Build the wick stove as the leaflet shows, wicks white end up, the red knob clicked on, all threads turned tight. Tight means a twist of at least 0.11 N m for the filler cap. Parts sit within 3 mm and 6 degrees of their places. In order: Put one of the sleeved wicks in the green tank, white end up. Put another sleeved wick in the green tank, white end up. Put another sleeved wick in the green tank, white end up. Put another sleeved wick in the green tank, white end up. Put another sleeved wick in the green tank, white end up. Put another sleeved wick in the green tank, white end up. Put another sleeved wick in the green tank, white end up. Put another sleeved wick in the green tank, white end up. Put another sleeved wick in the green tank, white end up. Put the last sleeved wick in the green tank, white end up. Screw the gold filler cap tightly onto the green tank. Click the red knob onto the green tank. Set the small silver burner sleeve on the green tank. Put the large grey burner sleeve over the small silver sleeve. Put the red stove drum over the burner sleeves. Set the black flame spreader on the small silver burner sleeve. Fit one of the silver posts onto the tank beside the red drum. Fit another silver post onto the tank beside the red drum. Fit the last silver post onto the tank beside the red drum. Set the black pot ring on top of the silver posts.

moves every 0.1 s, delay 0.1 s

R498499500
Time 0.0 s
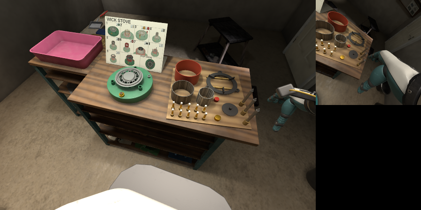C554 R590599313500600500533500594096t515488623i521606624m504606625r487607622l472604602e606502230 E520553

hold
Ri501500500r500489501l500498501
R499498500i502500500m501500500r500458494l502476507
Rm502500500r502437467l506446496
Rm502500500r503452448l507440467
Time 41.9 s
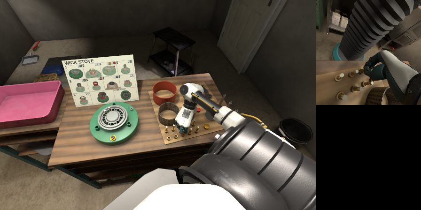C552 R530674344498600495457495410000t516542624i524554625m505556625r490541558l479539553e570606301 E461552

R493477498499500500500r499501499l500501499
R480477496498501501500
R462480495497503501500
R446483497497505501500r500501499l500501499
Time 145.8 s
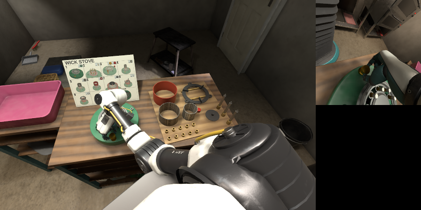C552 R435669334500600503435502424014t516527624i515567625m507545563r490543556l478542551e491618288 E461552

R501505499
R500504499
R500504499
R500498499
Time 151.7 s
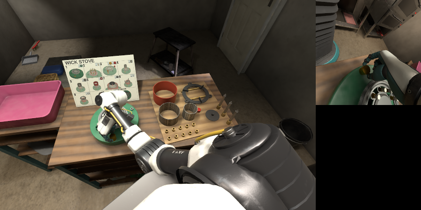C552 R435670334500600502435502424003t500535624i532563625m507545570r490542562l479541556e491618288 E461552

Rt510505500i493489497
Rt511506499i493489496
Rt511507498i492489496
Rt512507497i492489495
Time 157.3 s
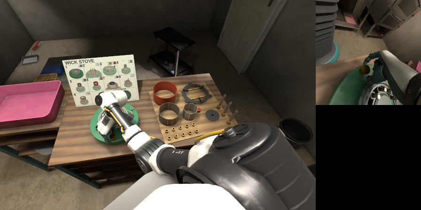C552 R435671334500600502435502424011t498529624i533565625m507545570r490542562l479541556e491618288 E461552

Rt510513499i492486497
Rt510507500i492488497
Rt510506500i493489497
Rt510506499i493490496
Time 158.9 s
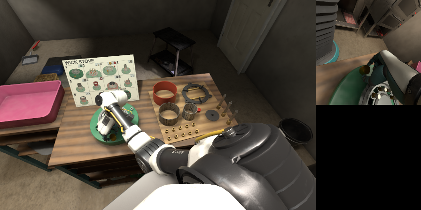C552 R435671334500600503435502424020t513523624i518571625m507545570r490542562l479541556e491618288 E461552

Rt483508500i515492500
Rt491509499i508492499
Rt501511499i500490498
Rt509512499i494487497
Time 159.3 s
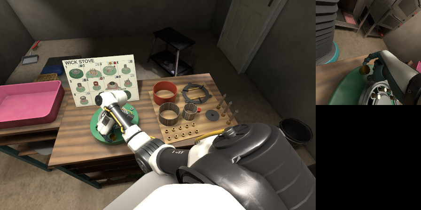C552 R435671334500600502435502424008t497531624i533564625m507545570r490542562l479541556e491618288 E461552

Rt510512499i492486497
Rt510506500i493489497
Rt510506499i493489496
Rt511506499i492490496
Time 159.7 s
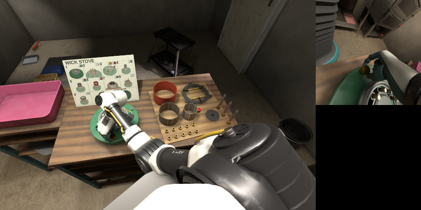C552 R435670334500600502435502424006t502534624i530563626m507545570r490542562l479541556e491618289 E461552

Rt512507497i492489495
Rt512508497i492489495
Rt512509497i493488496
Rt511511496i493488496
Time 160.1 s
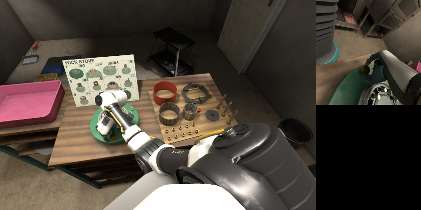C552 R435671334500600502435502424011t508530624i522567625m507545570r490542562l479541556e491618288 E461552

Rt510512496
hold
Rt503498500i499501500
Rt502495500i500504500
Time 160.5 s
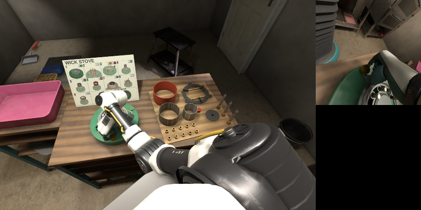C552 R435671334500600503435502424013t516528624i515567625m507545570r490542562l479541556e491618288 E461552

Rt500495500i500504500
R500499498t493498500i506502500
Rt486502500i513498500
Rt483507500i516493500
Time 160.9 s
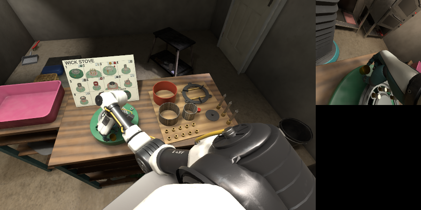C552 R435671334500600503435502424019t509523624i522571625m507545570r490542562l479541556e491618288 E461552

Rt487509500i511491500
Rt497510500i503491499
Rt506512499i495488497
Rt510512498i492486496
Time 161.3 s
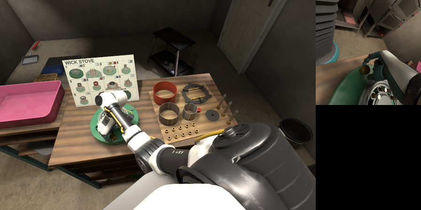C552 R435671334500600502435502424006t499533625i533563625m507545570r490542562l479541556e491618288 E461552

Rt510506499i493489497
Ri493489497
Rt511506499i493489496
Rt511507498i492489496
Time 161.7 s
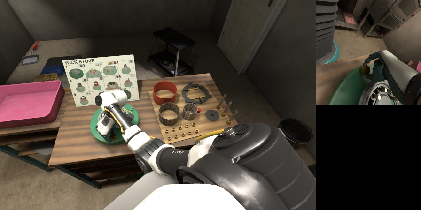C552 R435671334500600502435502424006t503533624i529564626m507545570r490542562l479541556e491618288 E461552

Rt512507497i492489495
Rt512509497i492489496
Rt511510497i493488496
Rt510512496i495487496
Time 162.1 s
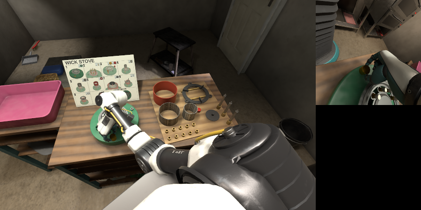C552 R435671334500600502435502424012t510529624i520567625m507545570r490542562l479541556e491618288 E461552

Rt509513496
Rt503499500i498500500
Rt502496500i499504500
Rt501495500i499504500
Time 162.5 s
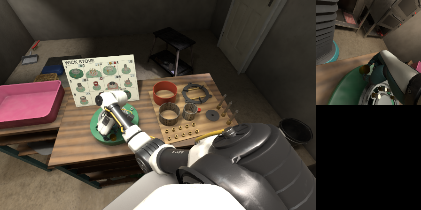C552 R435671334500600502435502424015t516526625i515568625m507545570r490542562l479541556e491618288 E461552

Rt496497499i503502499
Rt488500500i510499500
Rt483505500i516495500
Rt485508500i515492500
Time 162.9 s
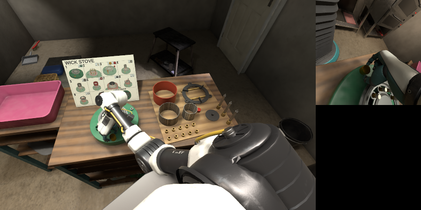C552 R435671334500600503435502424019t508523624i522570625m507545570r490542562l479541556e491618288 E461552

Rt493510499i507492499
Rt503511499i498489498
Rt509513499i492487497
Rt511508500
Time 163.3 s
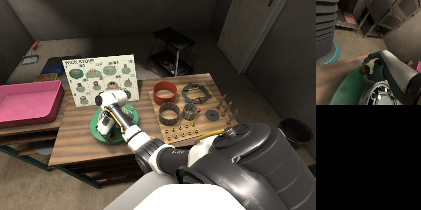C552 R435671334500600502435502424004t500535624i532562625m507545570r490542562l479541556e491618288 E461552

Rt510506500i493489497
Rt510506499i493489496
Rt510507498i492489496
Rt511507497i492489495
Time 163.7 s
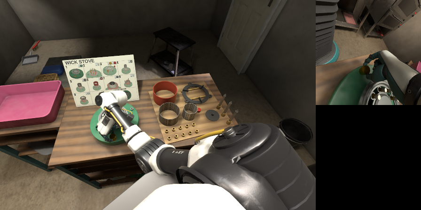C552 R435671334500600502435502424007t503532625i529564626m507545570r490542562l479541556e491618288 E461552

Rt512508497i492489496
Rt512510497i493488496
Rt511512496i494488496
Rt509513496
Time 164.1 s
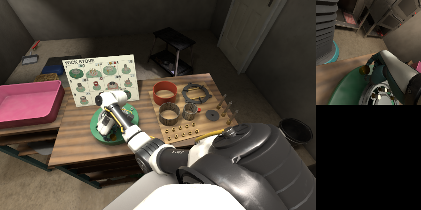C552 R435671334500600502435502424013t513528624i517567625m507545570r490542562l479541556e491618288 E461552

Rt504500500i497500500
Rt502497500i499502500
Rt501495500i499504500
Rt499496499i501503499
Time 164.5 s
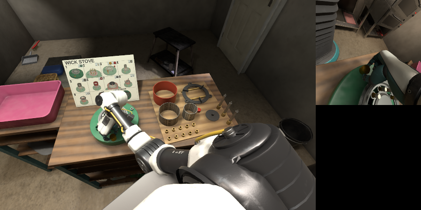C552 R435671334500600503435502424017t516525624i515569625m507545570r490542562l479541556e491618288 E461552

Rt492499500i508501500
Rt485504500i514496500
Rt483508500i516492500
Rt489509499i510492499
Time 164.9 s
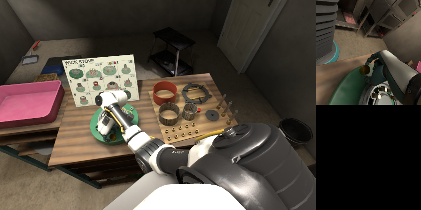C552 R435671334500600503435502424017t505525624i526569625m507545570r490542562l479541556e491618288 E461552

Rt499510500i501491499
Rt507512499i494488497
Rt510512499i492486497
Rt510506500i493489497
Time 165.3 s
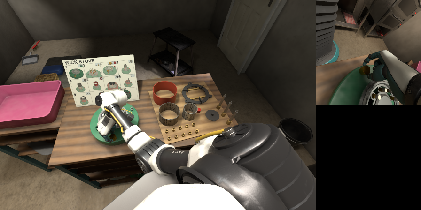C552 R435671334500600502435502424003t500535624i532563625m507545570r490542562l479541556e491618288 E461552

Rt510506499
Rt511506499i493489496
Rt511507498i492489496
Rt512508497i491489495
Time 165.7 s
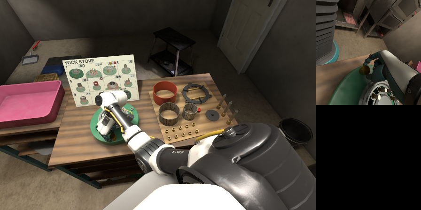C552 R435671334500600502435502424008t504532624i527565626m507545570r490542562l479541556e491618289 E461552

Rt512509496i491489495
Rt512510496i493488495
Ri496487496
Rt508513497i499487497
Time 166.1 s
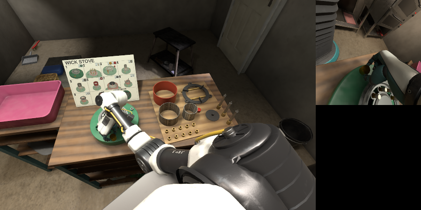C552 R435671334500600502435502424013t513528624i517567625m507545570r490542562l479541556e491618288 E461552

Rt503498500i499501500
Rt502495500i499504500
Rt501495500
Rt495497500i504502500
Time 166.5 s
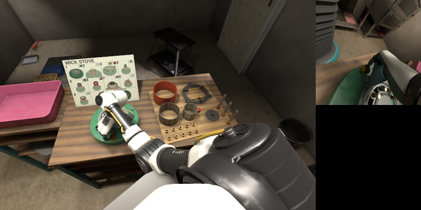C552 R435671334500600503435502424018t517524624i515570625m507545570r490542562l479541556e491618288 E461552

Rt487501500i512498500
Rt483506500i516494500
Rt485509500i513492500
R500499499t495510499i505491499
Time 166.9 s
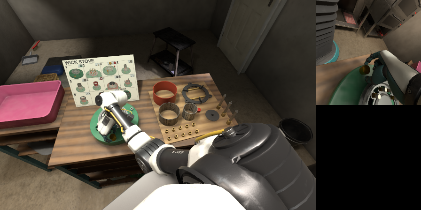C552 R435671334500600502435502424015t501526625i530568625m507545570r490542562l479541556e491618288 E461552

Rt505512499i497489498
Rt510513498i492486496
Rt510506500i492488497
Rt510505500i493489497
